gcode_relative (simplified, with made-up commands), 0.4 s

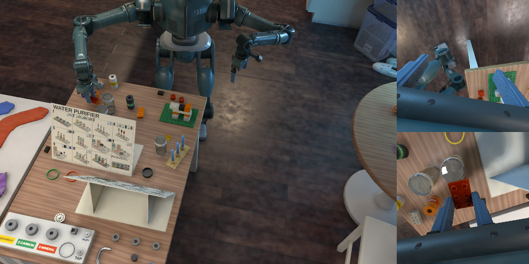R 501 -452 205, 2 -1 -100, 93 -36 2, 31. L 347 277 242, 0 0 -100, 83 -56 0, 110. Base. Camera 1677 15 1567, -58 3 -81, 0 100 4

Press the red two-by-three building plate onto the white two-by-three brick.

T1 G91 G1 X-18.7 Y103.9 Z-8.4 A0.2 B0.1 C2.3 S0.0
